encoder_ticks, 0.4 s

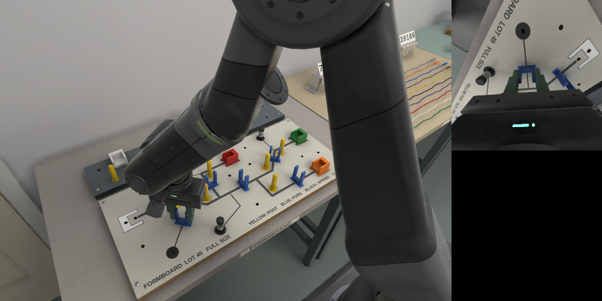R joints -33 39 100 0 41 79, 456 182 32, 0 0 -100, 71 70 0, 31. Torso joints 434. Base. Camera 100 306 591, 60 -41 -69, -55 -83 2
1668,2493,3189,2043,2509,2948,31,434,0,0,2048

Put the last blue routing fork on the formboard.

1667,2494,3190,2043,2507,2950,46,434,0,0,2048
